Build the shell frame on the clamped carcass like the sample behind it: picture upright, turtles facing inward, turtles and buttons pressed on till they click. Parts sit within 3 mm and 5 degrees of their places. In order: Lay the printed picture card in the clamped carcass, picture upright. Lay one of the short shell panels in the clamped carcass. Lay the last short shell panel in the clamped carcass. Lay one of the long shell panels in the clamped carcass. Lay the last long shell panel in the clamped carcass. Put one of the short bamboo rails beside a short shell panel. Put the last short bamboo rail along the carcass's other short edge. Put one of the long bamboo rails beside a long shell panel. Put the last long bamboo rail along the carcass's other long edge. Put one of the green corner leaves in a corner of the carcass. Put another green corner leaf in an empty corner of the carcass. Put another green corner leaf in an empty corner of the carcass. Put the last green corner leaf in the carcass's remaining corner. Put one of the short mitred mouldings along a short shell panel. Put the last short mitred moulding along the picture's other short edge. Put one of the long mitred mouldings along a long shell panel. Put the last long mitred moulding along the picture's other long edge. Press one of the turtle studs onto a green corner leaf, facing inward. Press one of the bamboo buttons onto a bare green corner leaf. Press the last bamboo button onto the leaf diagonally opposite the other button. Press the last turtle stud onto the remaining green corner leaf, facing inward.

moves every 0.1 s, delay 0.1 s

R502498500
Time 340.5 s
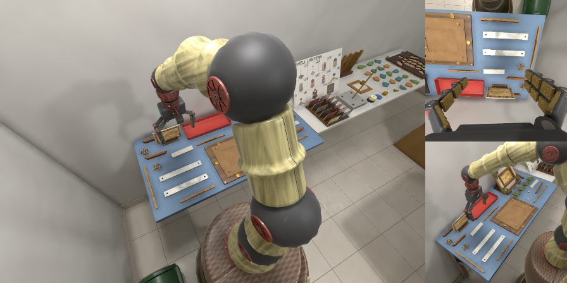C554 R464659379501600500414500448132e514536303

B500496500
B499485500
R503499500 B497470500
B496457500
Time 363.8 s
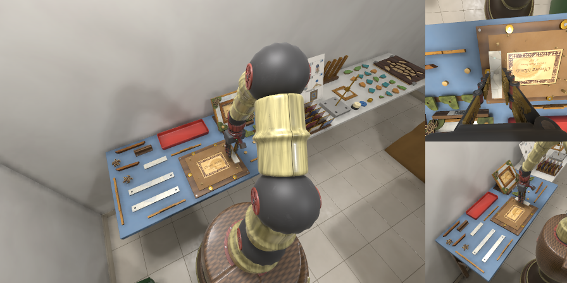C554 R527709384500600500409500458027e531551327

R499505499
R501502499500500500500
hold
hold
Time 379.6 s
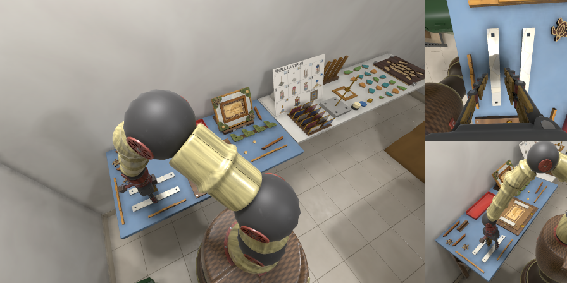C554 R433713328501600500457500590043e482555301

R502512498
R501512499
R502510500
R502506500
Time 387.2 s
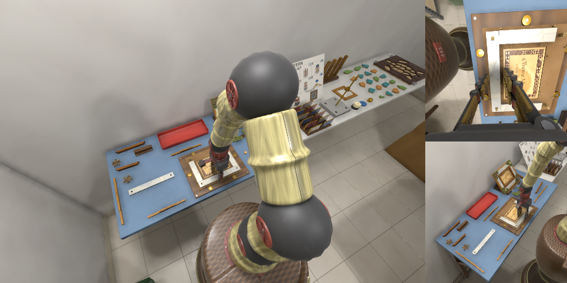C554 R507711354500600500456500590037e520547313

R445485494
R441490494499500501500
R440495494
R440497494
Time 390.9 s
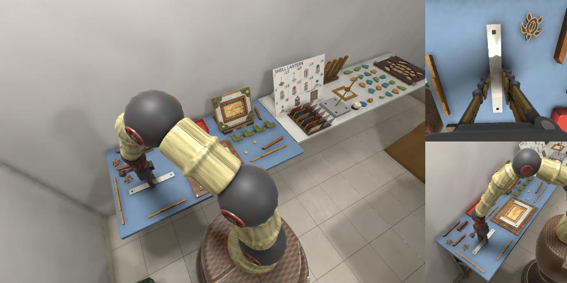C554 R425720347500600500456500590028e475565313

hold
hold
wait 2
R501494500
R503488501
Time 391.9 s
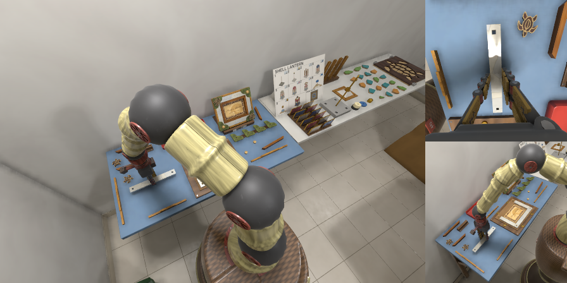C554 R429714350499600500456500590027e481560312

R553479532
R555485534
R556492534
R557497534
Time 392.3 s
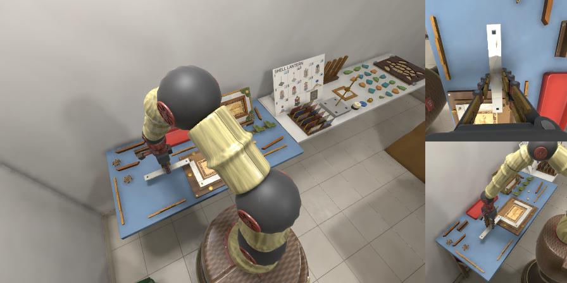C554 R448705362499600500456500590027e494553315

R557499534
R557499534501501498500
R557499534
R555499533
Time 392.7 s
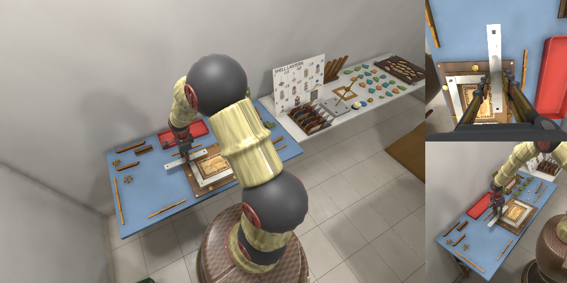C554 R471705376499600499456500590027e505552321

R549501529
R540503524
R526505515
R513505508
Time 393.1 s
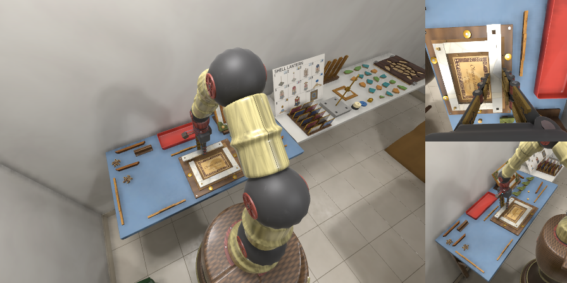C554 R490706387499600499456500590027e513553327

R504505502
R501503500500500500500
hold
hold
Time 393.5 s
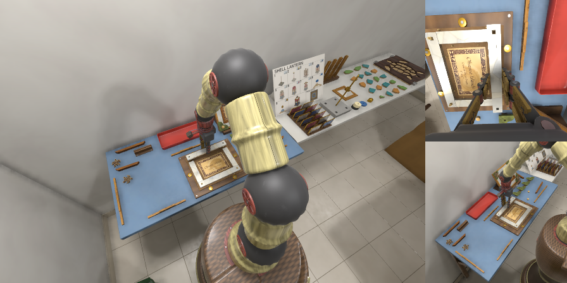C554 R493708390500600500456500590027e514555330

hold
R501501500
R502504500
R502505500
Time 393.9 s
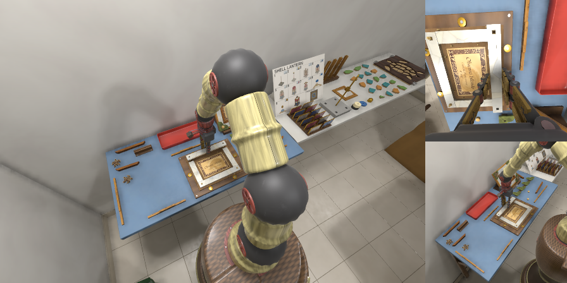C554 R494709390500600500456500590027e514555330

R502503500
R501502500
R501503499
R501503499
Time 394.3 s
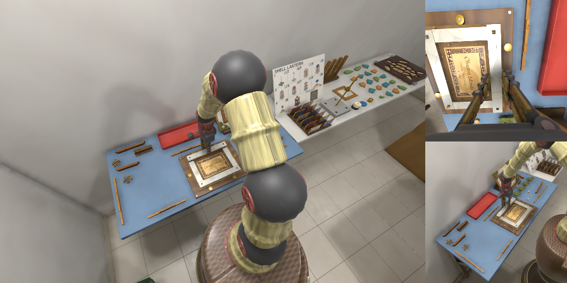C554 R494711390500600500456500590027e514556332

R501503499
R500502500
R500502500
R500503500
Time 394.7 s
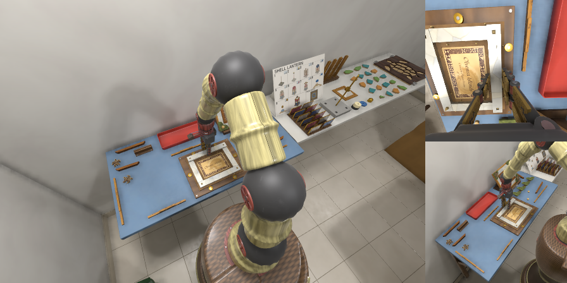C554 R494713390500600499456501590027e514557333

R501504499
R501504499
R501504499
hold
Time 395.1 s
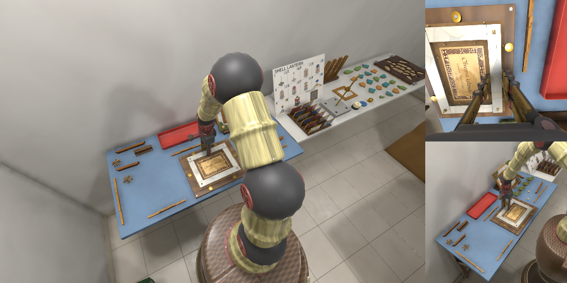C554 R494715390500600500456500590027e513559334

hold
hold
R501499499500500500510
R501499499500500500509
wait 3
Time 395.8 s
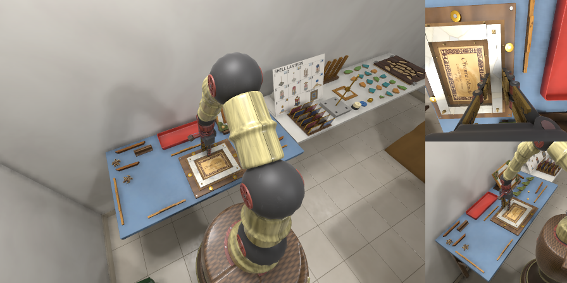C554 R494715390500600499456500590028e513559334

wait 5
R500498499
hold
hold
R500499499
hold
hold
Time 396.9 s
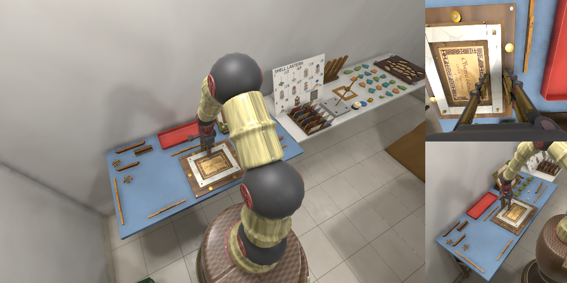C554 R494716390500600499456500590037e513559334

R501495499
R500491499
R493487501
R484484503500500500491
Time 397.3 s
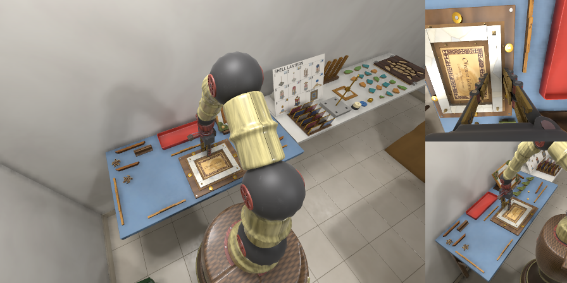C554 R494714390500600499456501590037e513558333

R472481508500501500500
R462482510
R455486511500501500500
R454490511500502500500
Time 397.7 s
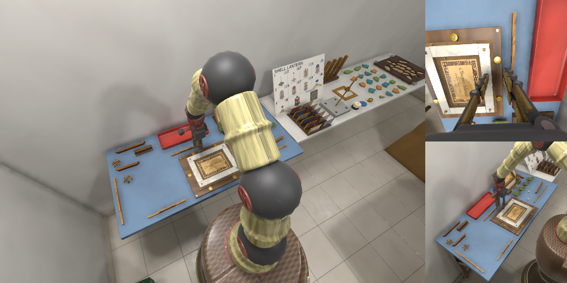C554 R481707394501600499457501590036e509557332

R460497510
R468504508
R480511504
R491512502
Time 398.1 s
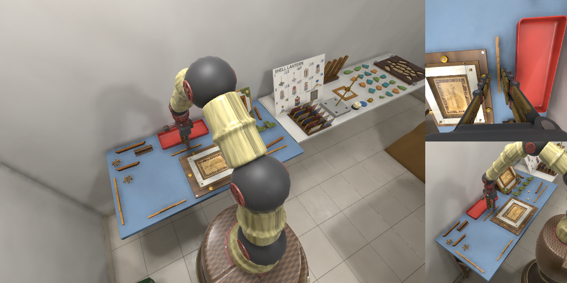C554 R465707398501600499459501591028e501561334

R498511500
R501507500
hold
hold
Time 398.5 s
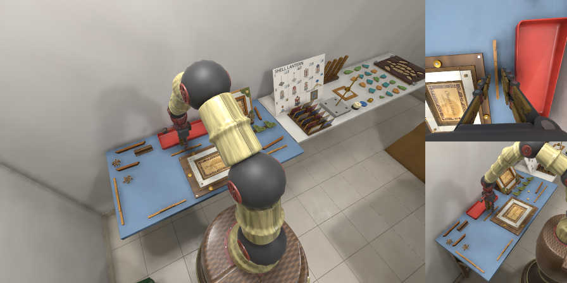C554 R464712398501600499459501591028e498564337

hold
R501499499
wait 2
R502502500
R503507501500499500500
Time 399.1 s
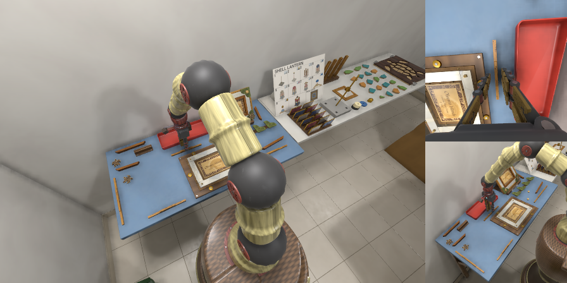C554 R464712398501600499459501591028e498564337

R503511500
R502512500
R501510499
R501506500
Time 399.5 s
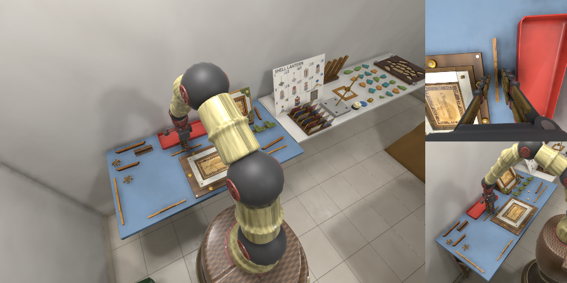C554 R464717398501600499458501591028e497567339

R501502500
hold
hold
R501498499500500500472
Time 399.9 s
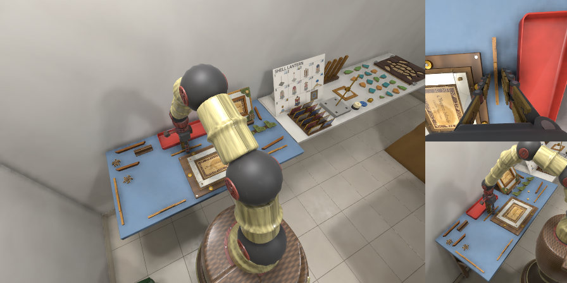C554 R464719398501600499458501591028e497568340

hold
hold
hold
hold
hold
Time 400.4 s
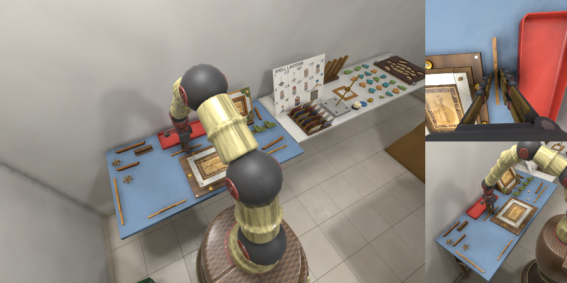C554 R464719398501600499458501591018e497568340

hold
hold
hold
hold
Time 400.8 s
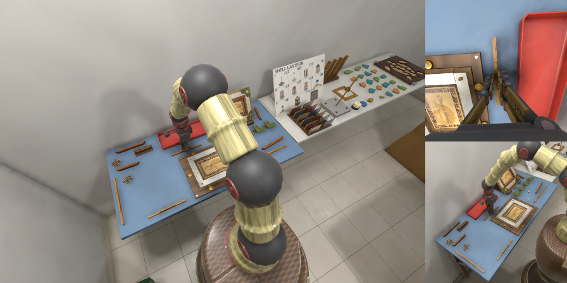C554 R464719398501600499458501591008e497568340

hold
hold
R501494500
R503488499
R511480498500506500500
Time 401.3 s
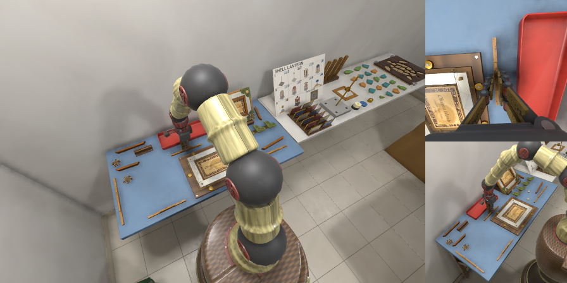C554 R464718398501600499458501591008e497568339

R522475496500514500500
R538473493500525500500
R552474490500533500500
R561480488499539500500
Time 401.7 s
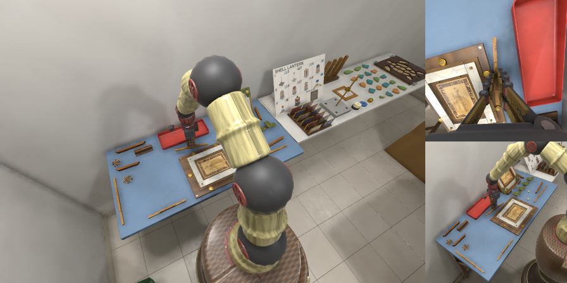C554 R475708396500600500482500598008e504561335

R565486488499542500500
R566493488499543499500
R565497488500543499500
R564499488500543498500
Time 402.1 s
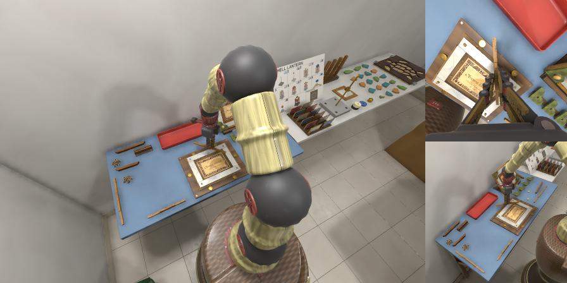C554 R501703391499600499541501591008e517553329

R562500488499542499500
R555502489499536499500
R545505490500529499500
R529508494500519498500
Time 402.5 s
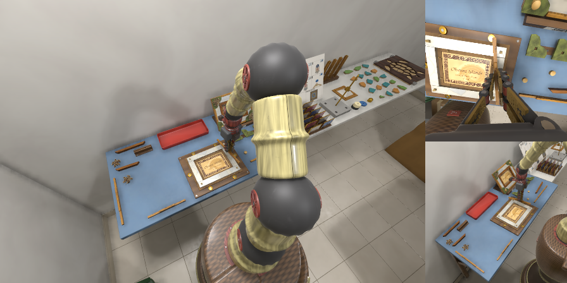C554 R524704387498600499583502556008e529550326

R514510496500510498500
R504509498500504499500
R501505499
hold
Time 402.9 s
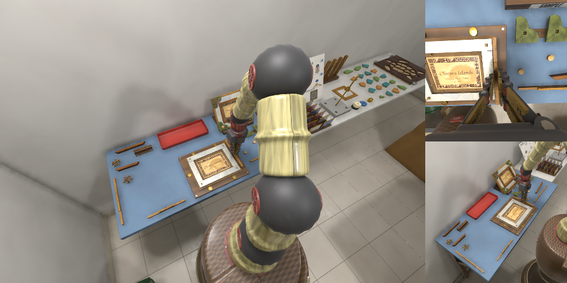C554 R530708386500600499590501544008e532552327

R500499498
hold
hold
hold
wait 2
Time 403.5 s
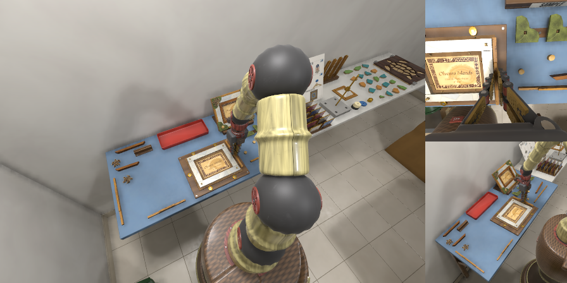C554 R530709386500600499590501544008e532552328

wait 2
R499502499
R499505499
R499506499
R500504499
R499503498
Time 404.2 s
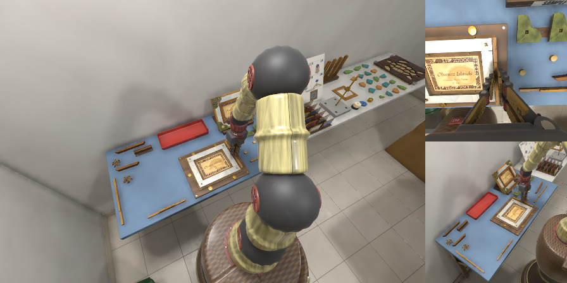C554 R530711386500600499590501544008e532553329

R499502498
R498501498
R499501499
R499501499
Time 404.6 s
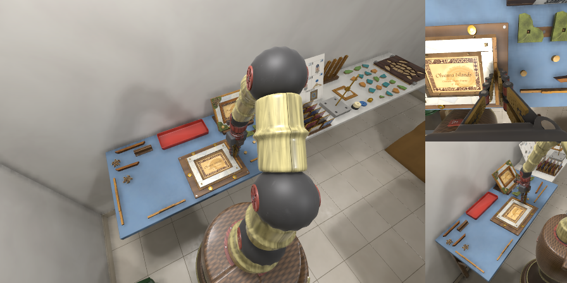C554 R529712386500600499590501544008e532554330

R500502498
R500502498
R500502499
hold
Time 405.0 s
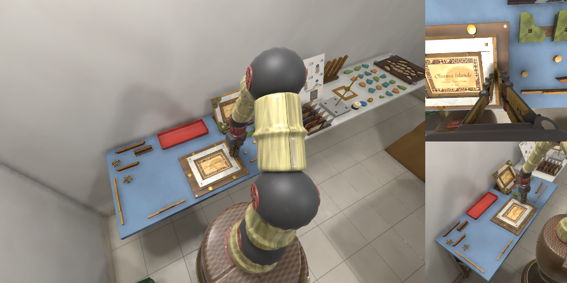C554 R529714385500600499590501544008e532555331

hold
R500499499500500500510
hold
hold
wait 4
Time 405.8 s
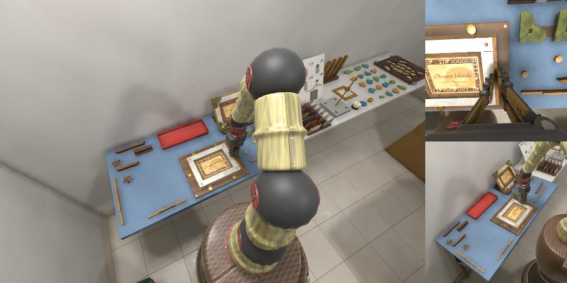C554 R529714386499600499590501544008e532555331

hold
hold
hold
hold
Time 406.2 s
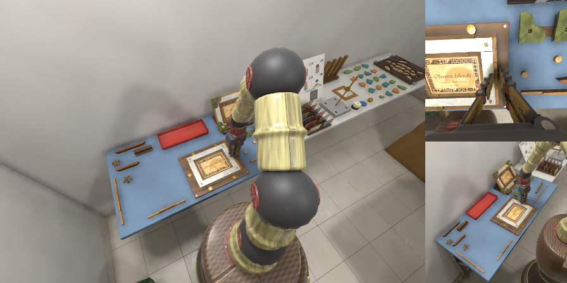C554 R529714386499600499590501544017e532555331

hold
R499496498
R498491497
R492484492501496500500
R484480485501491500510
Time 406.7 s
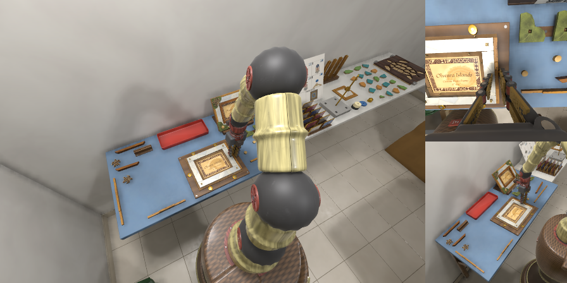C554 R529712385499600499590501544018e531554330

R471482474500484499500
R461487465500479499500
R454493460500475500500
R451497458499474501500
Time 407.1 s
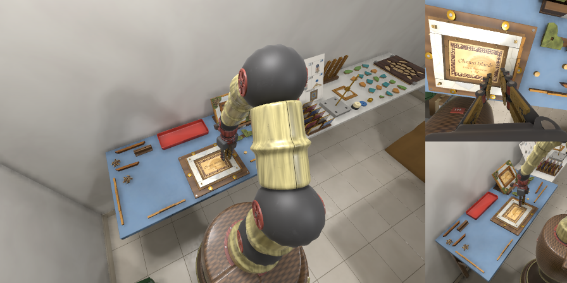C554 R516706374501600500576499565022e526548321

R450499457499473501500
R451499456499473501500
R451498456499473501500
R451499456499473501500
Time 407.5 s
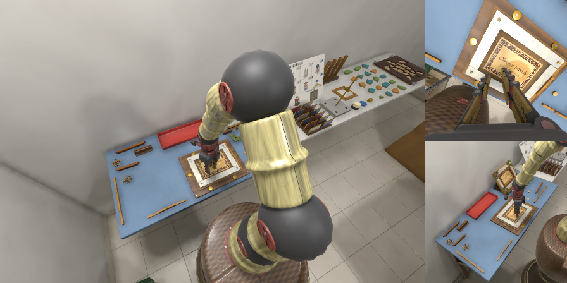C554 R496706357501600500546499589028e518545311

R451499457499473502500
R451499457499472502500
R450499457499473502500
R451499457499473501500
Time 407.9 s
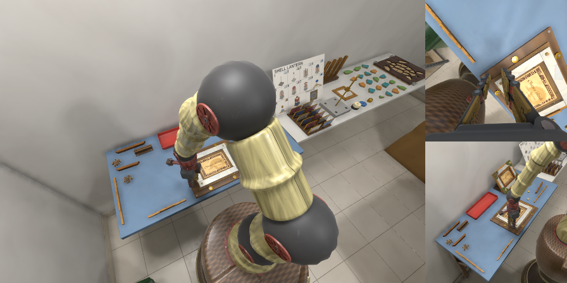C554 R476705340501600501508499600028e510544303

R451499457498473501500
R453499458498474501500
R458503463498477501500
R466507470499481502500
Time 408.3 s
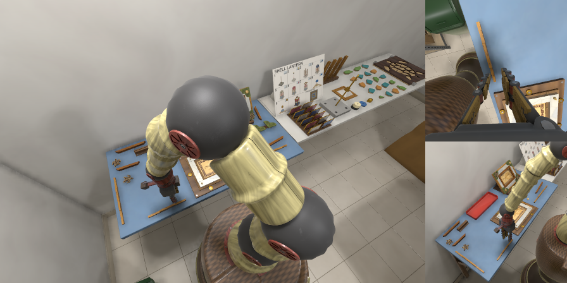C554 R456706323502600501471500596028e500545296

R478510481499488502500
R490512490499494501500
R497510497
R500507499
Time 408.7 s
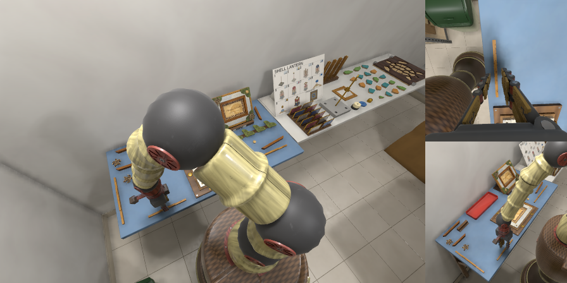C554 R448710316502600501456500590028e493548294

R500502500
R501500500
R501499500500500501500
hold
